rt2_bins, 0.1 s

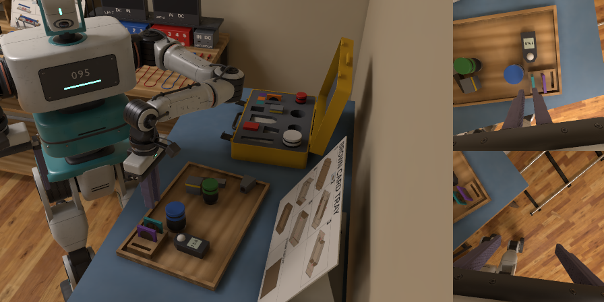R 372 -237 218, 0 0 -100, 0 -100 0, 128. L 448 63 124, -1 1 -100, 63 -78 -1, 19. Base. Camera 1299 -187 934, -70 38 -60, 48 88 0

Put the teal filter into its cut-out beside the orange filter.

0 128 128 128 128 128 128 0 129 125 123 128 128 128 218 128 128 128
